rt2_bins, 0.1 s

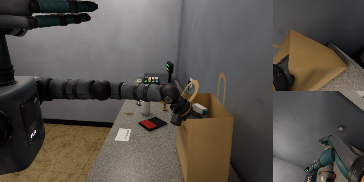R 252 -160 604, 55 82 16, 83 -55 -4, 96, tips 15 -12 123, 21 106 124, 4 106 125, -13 107 122, -28 104 102. L 645 -85 173, 14 12 -98, -88 47 -7, 59, tips 16 -10 125, 21 -83 126, 4 -85 126, -13 -81 122, -27 -81 110. Camera 300 -471 517, 26 92 -30, 96 -27 1

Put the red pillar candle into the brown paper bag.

0 128 128 128 128 128 128 0 128 128 128 128 128 128 128 128 128 128 128 128 128 128 128 128 128 128 128 128 128 53 128 130 128 128 127 128 128 126 128 128 128 128 128 128 128
